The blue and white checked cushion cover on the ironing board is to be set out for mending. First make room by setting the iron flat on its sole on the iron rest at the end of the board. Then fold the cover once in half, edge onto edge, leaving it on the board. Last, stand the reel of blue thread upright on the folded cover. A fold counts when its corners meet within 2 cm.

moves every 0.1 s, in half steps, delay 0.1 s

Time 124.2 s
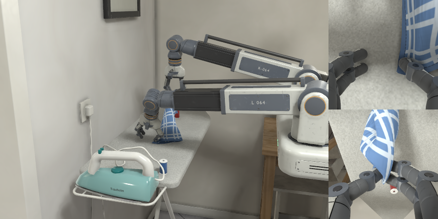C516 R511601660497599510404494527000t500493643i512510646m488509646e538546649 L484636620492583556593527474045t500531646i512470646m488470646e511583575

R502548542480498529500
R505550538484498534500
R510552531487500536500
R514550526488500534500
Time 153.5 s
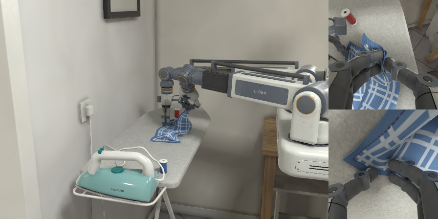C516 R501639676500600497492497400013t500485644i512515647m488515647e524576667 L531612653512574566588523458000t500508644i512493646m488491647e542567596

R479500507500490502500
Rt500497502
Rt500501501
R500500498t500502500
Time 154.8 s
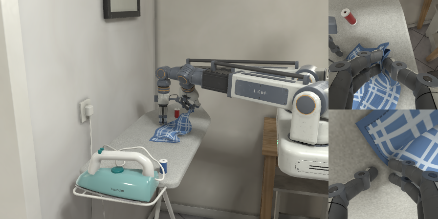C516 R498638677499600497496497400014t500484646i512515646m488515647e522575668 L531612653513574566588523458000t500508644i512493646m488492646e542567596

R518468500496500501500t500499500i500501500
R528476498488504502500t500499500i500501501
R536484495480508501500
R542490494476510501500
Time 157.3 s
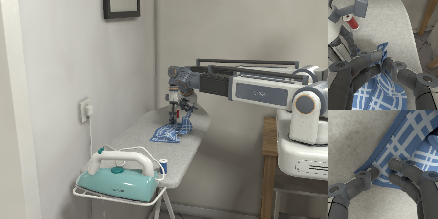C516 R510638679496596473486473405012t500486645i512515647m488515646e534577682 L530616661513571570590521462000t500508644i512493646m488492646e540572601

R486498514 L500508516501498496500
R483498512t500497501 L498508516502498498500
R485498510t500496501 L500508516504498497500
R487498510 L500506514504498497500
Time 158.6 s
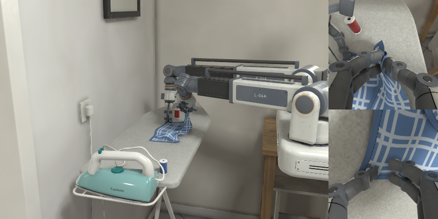C516 R505637683496596473486473405015t500483646i512515647m488515646e530576686 L529619667514568572591519464000t500508644i512493646m488492646e539576605

R502444498t500502500
R502442500
R504444503498500500500t500501500i500501500m500501500 L500496500500498502500
R506450513494508503500 L497496506497496510500
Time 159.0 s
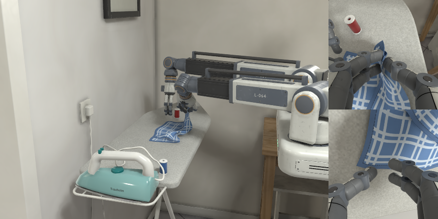C516 R506625683496596473486473405015t500483646i512515647m488515646e530565686 L529619667514568572592519464000t500508644i512493646m488492646e539576605

R509458523489516506500t500497499i500503500m500503500 L494498515492492519500
R512468533485524510500 L493498521491488525500
R515474538482530513500t500497500i500503500m500503500 L491496523490486530500
R516478542482532513500t500497500m500503500 L489496524490486532500
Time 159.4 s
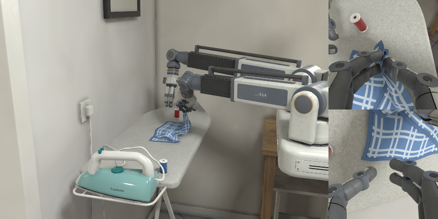C516 R507617688487593466476464410019t500481645i512518647m488517647e537561696 L527619670499573569590530469000t500508644i512493646m488492646e545573610

R516478542482530513500t500496500i500504500m500504500 L489498526490486532500
R516480542481530511500t500497500 L489500524490486532500
R516480542481530511500t500497500i500503500m500503500 L487500522490486530500
R513484537483526510500i500502500m500502500 L487502520489488526500
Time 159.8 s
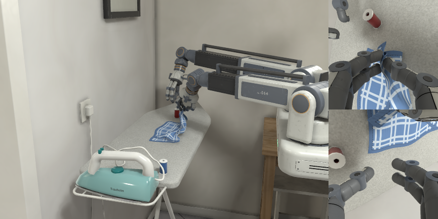C516 R509613698471586458460449424027t500477645i512521647m488521647e547561707 L524620676476575561584548475000t500508644i512493646m488492646e554573618

R512486527487520510500 L484504518491490521500
R508490513493512505500 L482506517490492515500
L480508515488492514500
L480508515488492514500
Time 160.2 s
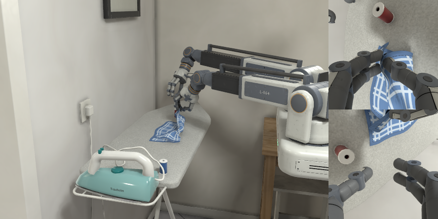C516 R511611703461581456454441434030t500476645i512523647m488523647e552562712 L520621680461575553578557476000t500508644i512493646m488492646e556574627

R500498498 L480508513490492513500
L480510513489494512500
L482510513489494512500
L482510513489494512500
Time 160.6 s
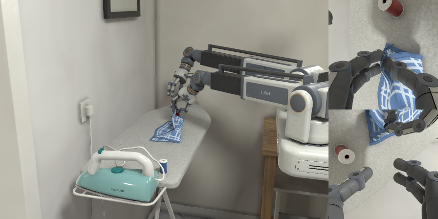C516 R511611703461581456454441433030t500476645i512523647m488523647e552562712 L515624683453575546575562475000t500508644i512493646m488492646e557576633

L483508510491494511500
hold
L498498500
hold
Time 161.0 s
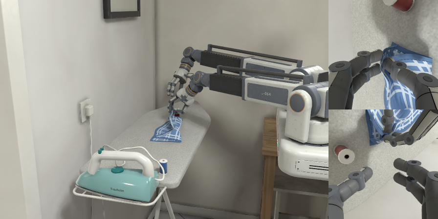C516 R511611703461581456454441433030t500476645i512523647m488523647e552562712 L512626685446574539571565474000t500508644i512493646m488492646e556578639

hold
hold
hold
L505494495498500488500
L509492491497504476500
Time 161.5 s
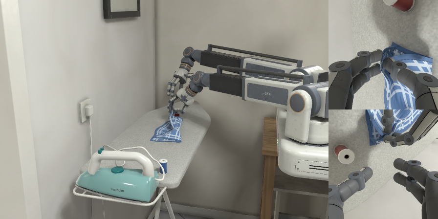C516 R511611703461581456454441433030t500476645i512523647m488523647e552562712 L512626685448576539573563474000t500508644i512493646m488492646e556577639

L513488490495506466500
L515488490493506463500
L517490490493506463500
L515494490495506466500
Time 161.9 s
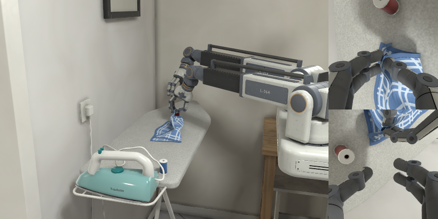C516 R511611703461581456454441433030t500476645i512523647m488523647e552562712 L515625683468587538584544469000t500508644i512493646m488492646e549572639

L517498490496506472500
L519500489495504476500
L519504489495504480500
L519506491496502482500
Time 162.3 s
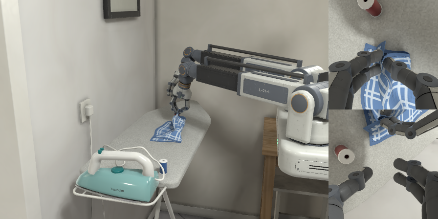C516 R511611703461581456454441433030t500476645i512523647m488523647e552562712 L519625681489593535590525464000t500508644i512493646m488492646e540568639

L519506491496502482500
L517504492496502484500
L511502492
hold
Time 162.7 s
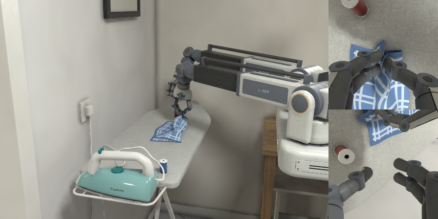C516 R511611703461581456454441433030t500476645i512523647m488523647e552562712 L523627680498594533592515462000t500508644i512493646m488492646e538569639

hold
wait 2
L504496497503498508500
L505496495504496518500
L509496495507494525500
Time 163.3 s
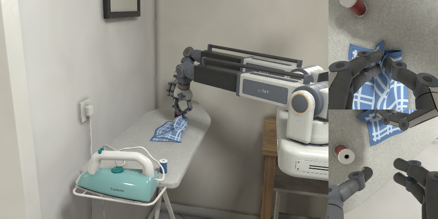C516 R511611703461581456454441433030t500476645i512523647m488523647e552562712 L523627680495594534591518463000t500508644i512493646m488492646e542569638

L510496497508494527500
L509496495508494529500
L507496495508494529500
L509496495510494529500
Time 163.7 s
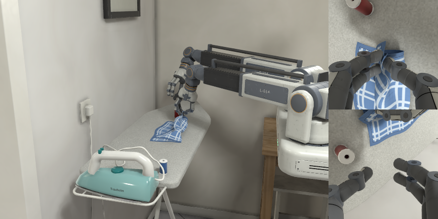C516 R511611703461581456454441433030t500476645i512523647m488523647e552562712 L524627679475589538587538469000t500508644i512493646m488492646e554572634

L510498497510494527500
L510500497508494527500
L510500497508492529500
L512502496506492529500
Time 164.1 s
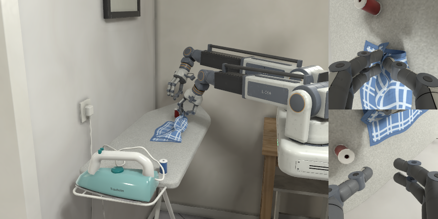C516 R511611703461581456454441433030t500476645i512523647m488523647e552562712 L525627679456580541579557476000t500508644i512493646m488492646e565577631

L516506496502492528500
L514508496500492528500
R502496498 L514512496499492526500
L514510496500494516500
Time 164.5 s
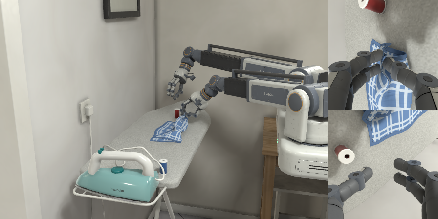C516 R511611703461581456454441433030t500476645i512523647m488523647e552562712 L527628679438568539567572481000t500508644i512493646m488492646e576585632

L511510494501498508500
L507510495
L505512495
hold
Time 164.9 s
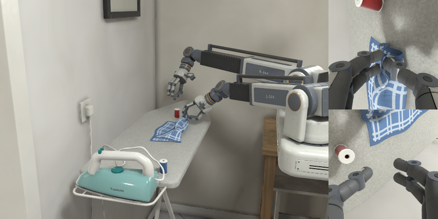C516 R511611703461581456454441433030t500476645i512523647m488523647e552562712 L529631678434564539563576482000t500508644i512493646m488492646e578588631

hold
L502496498
hold
hold
L496486499
